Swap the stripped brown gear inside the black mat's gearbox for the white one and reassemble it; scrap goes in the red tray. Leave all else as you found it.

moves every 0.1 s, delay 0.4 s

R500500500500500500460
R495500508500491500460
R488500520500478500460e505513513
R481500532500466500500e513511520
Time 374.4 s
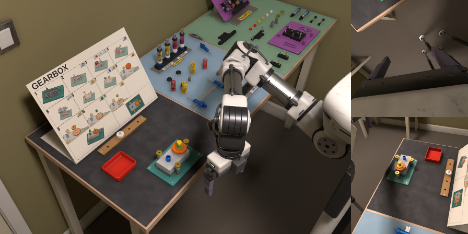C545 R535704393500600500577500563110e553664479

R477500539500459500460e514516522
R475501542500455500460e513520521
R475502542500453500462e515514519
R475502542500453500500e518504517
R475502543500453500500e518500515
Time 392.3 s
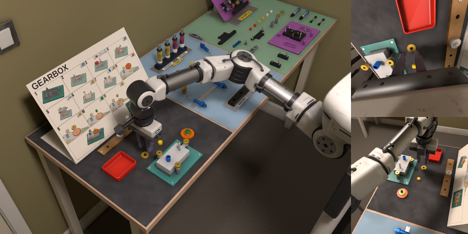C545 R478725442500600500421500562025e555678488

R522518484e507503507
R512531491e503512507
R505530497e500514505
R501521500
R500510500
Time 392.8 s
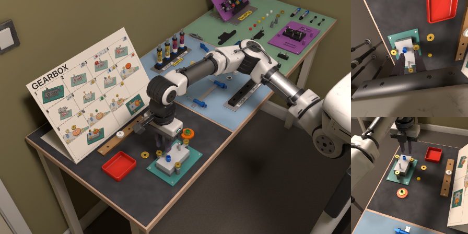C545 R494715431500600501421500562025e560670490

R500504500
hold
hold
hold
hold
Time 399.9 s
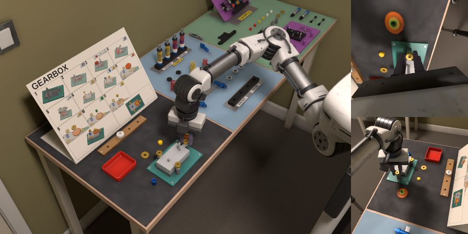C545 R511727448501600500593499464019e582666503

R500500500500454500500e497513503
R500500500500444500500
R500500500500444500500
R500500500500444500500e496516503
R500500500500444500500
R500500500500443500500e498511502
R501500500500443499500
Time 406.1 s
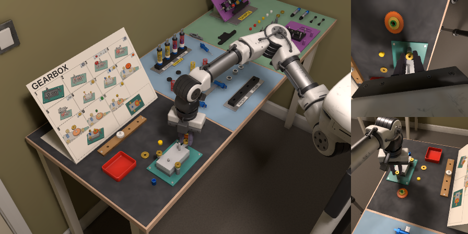C545 R511727448501600500593499464018e582663503

R500500501500453500500
R500500500500444500500
R500500500500444500500e496516504
R500500500500444500500
R500500501500444500500e497515503
R500500501500444500500
R500500501500444500500e497514502
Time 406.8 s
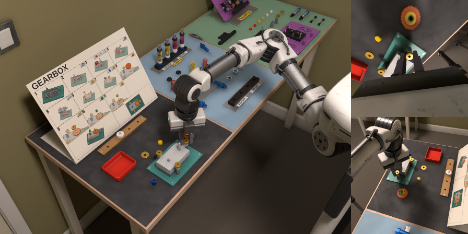C545 R511727448501600500596499527018e581669504

R500500501500443500500
R500500500500443500500e497512501
R500500501500444499500
R500500501500444499500e496511500
R500500501500444500500
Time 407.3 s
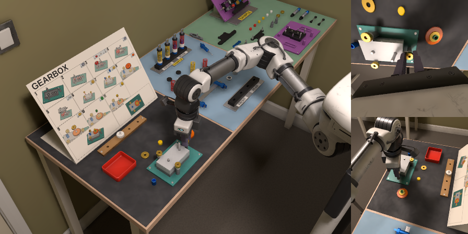C545 R511727448500600500525500597018e579677506

R500500501500444500500e500500500
R500500501500444500500e503491500
R500500501500444500500
R500500501500443499500e498507500
R500500501500443499500e499498499
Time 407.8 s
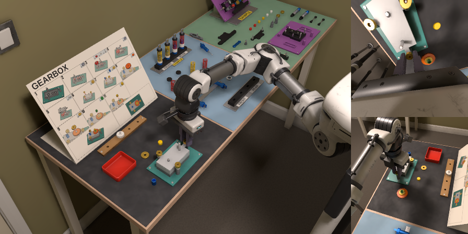C545 R511727448500600500429500570018e578684506

R500500501500444500500e503491500
R500500501500444500500
R500500501500444500500e498507500
R500500501500444500500e501497500
R500500501500444500500e503491500
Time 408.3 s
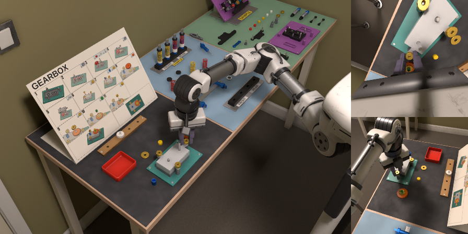C545 R511727448500600500404500473018e578683506

R500500501500443500500
R500500501500443499500e497509500
R500500501500447499510
R500500501500466500506e499504500
R500500501500489500500
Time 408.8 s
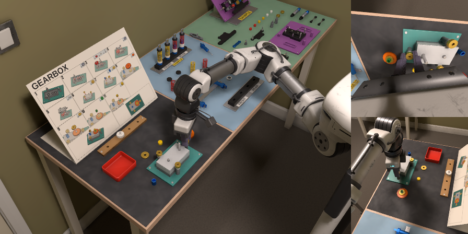C545 R511727448500600500474500403018e578682506

R500500500500519500500
R500500499500544500500e502492500
R500500499500555500500
R500500500500556500500e504488500
R500500500500556500500
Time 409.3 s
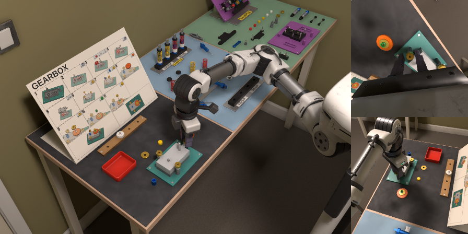C545 R511727448501600500531500405028e577685506

R500500500500556500500e504485499
R500500500500556500500
R500500500501557500500e503485498
R500500500500557500500
R500499500500556500500e504483497
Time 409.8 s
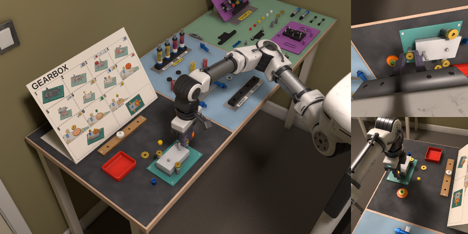C545 R511727448501600500437500422024e578680506

R500500500500556500500
R500500500500556500500e503483496
R500500500500556500500
R500500500501556500500e500497499
R500500500500556500500
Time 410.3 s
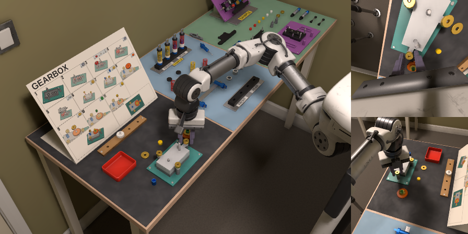C545 R511727448501600500401501516024e580672505

R500500500500557500500
R500499500500557500500e500501500
R500500500500556500500
R500501500500556500500e499506502
R500500500501556500500
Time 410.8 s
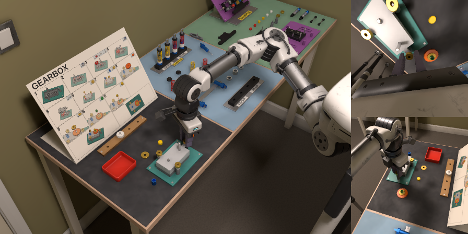C545 R511727448501600500464500593024e581667504

R500500500500556500500e501496499
R500500500500557501500e501502501
R500500500500557500500
R500500500500556500500e500501500
R500500500501556500500e500500500
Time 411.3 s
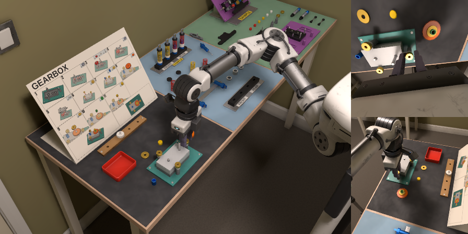C545 R511727448501600500562499578024e581667504

R500500500500553500484
R500500500500535500500
R500500500500515500500
hold
hold
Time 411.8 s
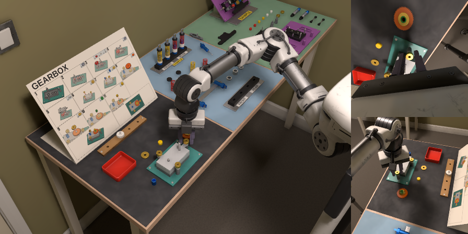C545 R511727448501600500599499486024e581667504

hold
hold
R500500500500477500500
R500500500500453500500e498513504
R500500500500444500500
R500500500500444500500
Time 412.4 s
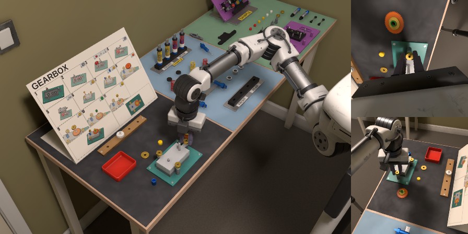C545 R511727448501600500593499464018e582666503

R500500500500444500500e497515503
R500500500499444500500
R500500500499444500500e497514502
R500500500500444500500
R500500500500443500500e497512501
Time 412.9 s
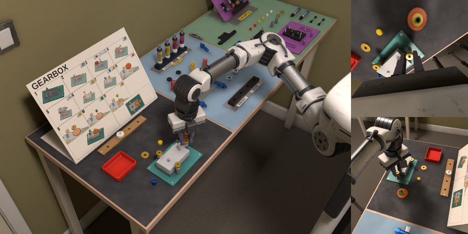C545 R511727448501600500588499547018e580672505

R500500501500443500500
R500500501500444500500e498511501
R500500501500444500500
R500500501500444499500e501496500
R500500501500444499500e502492500
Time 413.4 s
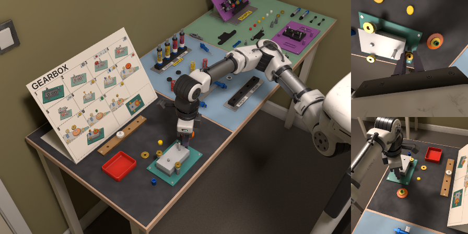C545 R510727448500600500504500600018e578680506

R500500501500444500500
R500500501500443500500e499508501
R500500501500443500500e502495500
R500500501500444500500e503491500
R500500501500444500500
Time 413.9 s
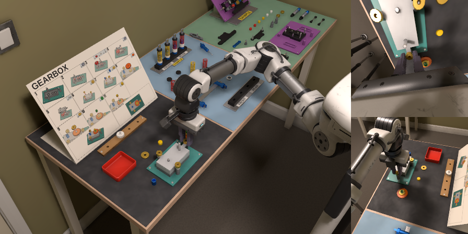C545 R511727448501600500416500554018e578682506

R500500501500444500500e497510500
R500500501500444500500e502495500
R500500501500444500500e503491500
R500500501500444500500
R500500501500444500500e498507500
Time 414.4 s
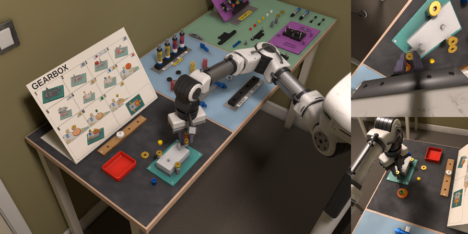C545 R511727448500600500411500454018e578683506

R500500501500443500500e501493499
R500500501500447500510e501492499
R500500501500466500506
R500500501500489500500
R500500501500519500500e501494499
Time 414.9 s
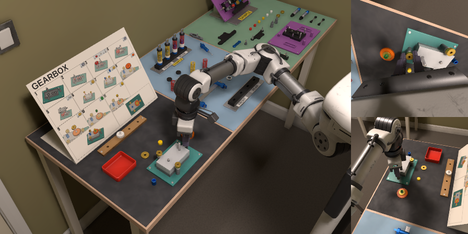C545 R511727448500600500495500400018e578684506

R500500500500543500500
R500500499500555500500e502486498
R500500499500557500500
R500500500500556500500e503485498
R500500500500556500500
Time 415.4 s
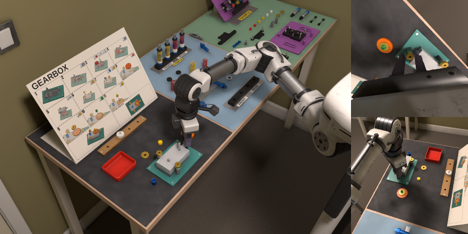C545 R511727448500600500515500401024e578681506

R500500500500556500500e503484497
R500500500500556500500
R500500500500556500500e503483496
R500500500500557500500
R500500500500557500500e502492498
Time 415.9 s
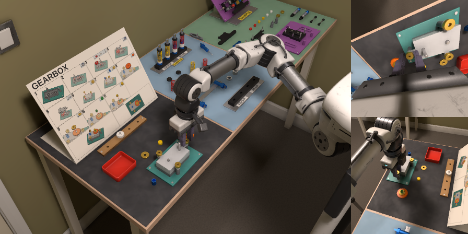C545 R511727448500600500422500437024e580674505

R500500500500556500500e500499499
R500500500500556500500
R500499500500556500500e499502500
R500500500500556500500
R500501500500556500500e499503501
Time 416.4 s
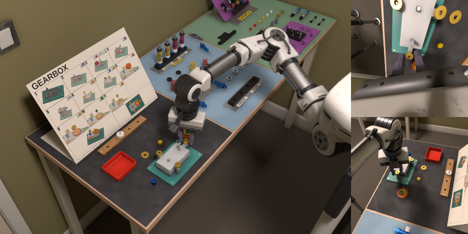C545 R511727448501600500407500536024e581667504

R500500500500557500500e499503501
R500500500500557500500
R500500500500556500500e499502500
R500500500500556500500
R500500500500556500500
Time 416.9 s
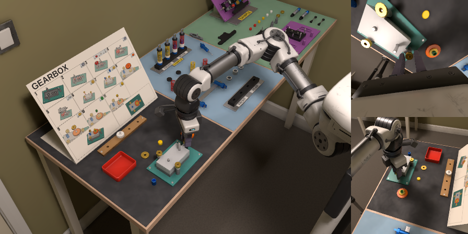C545 R511727448501600500484500599024e581667504

R500499500501556500500e499501500
R500500500500556500500
R499501500500557500500e500500500
R500500500500557500500e500500500
R500500500500553500485
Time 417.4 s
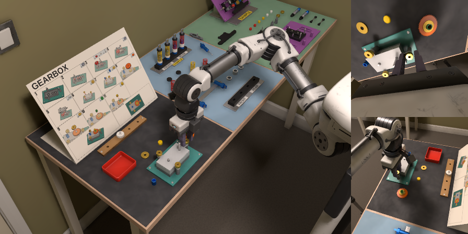C545 R511727448501600500577499563024e582666504

R500500500500534501500
R500500500501515500500
hold
hold
hold
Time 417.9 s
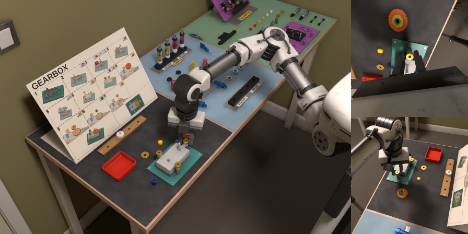C545 R510727448501600500595499470024e581667504

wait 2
R500500500499477500500
R500500500499453500500e498514504
R500500501500444500500
R500500501500444500500
R500500501500444500500e497515503
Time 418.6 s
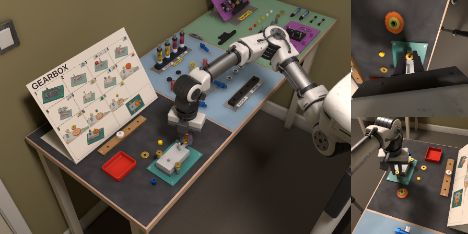C545 R511727448501600501594499467018e581665503

R500500500500444500500
R500500500500444500500e497513502
R500500501500444500500
R500500501500443500500e497512501
R500500501500443499500
